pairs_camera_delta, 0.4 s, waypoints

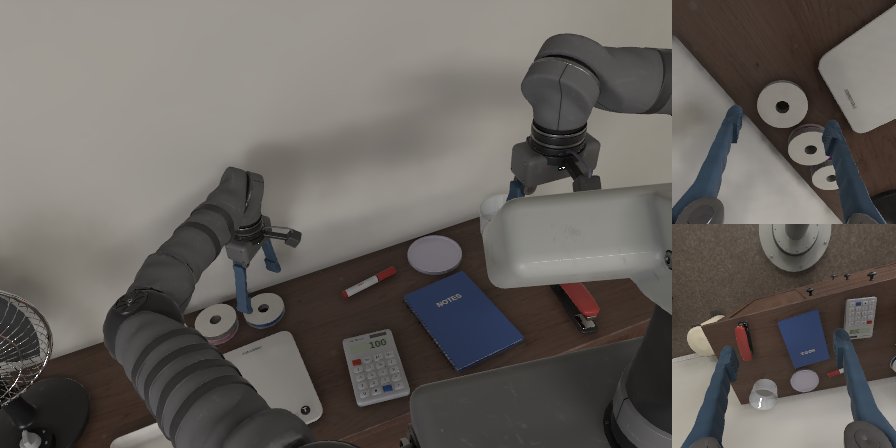R 300 20 775, 14 76 64, -96 26 -10, 124. L -161 129 1116, 4 74 67, -40 63 -67, 106. Camera 1677, -14 -76 -64

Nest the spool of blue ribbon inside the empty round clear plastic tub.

R: position x=+0 y=+0 z=+0 | L: position x=+1 y=+53 z=+54 rotation rx=+0.1 ry=+0.1 rz=+0.0
